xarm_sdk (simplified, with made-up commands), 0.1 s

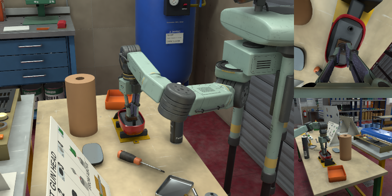R 585 -148 94, 0 0 -100, -94 -35 0, 16. Base. Camera 829 1077 690, -22 -89 -39, -97 24 1
arm.set_servo_cartesian([585.2, -147.8, 94.4, 179.7, 0.0, -69.4])
arm.set_gripper_position(110)
base.move(0.0, 0.0, 0.0)

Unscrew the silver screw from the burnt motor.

arm.set_servo_cartesian([587.3, -147.4, 95.4, 179.7, 0.0, -96.4])
